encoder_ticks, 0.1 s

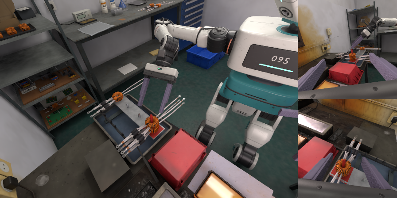R joints 72 94 -61 136 -111 56 41, 476 -331 186, 75 13 -65, 17 -99 0, 84. L joints 11 27 9 135 -83 70 -29, 388 82 250, 32 -95 -7, -95 -32 1, 128. Torso joints 202. Camera 759 -81 616, -52 -47 -71, -60 80 -9
2867,3113,1352,3591,779,2689,2512,84,2171,2357,2146,3580,1103,2848,1719,128,202

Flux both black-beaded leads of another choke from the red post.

2865,3085,1356,3600,756,2710,2544,84,2171,2357,2146,3580,1103,2848,1719,128,202
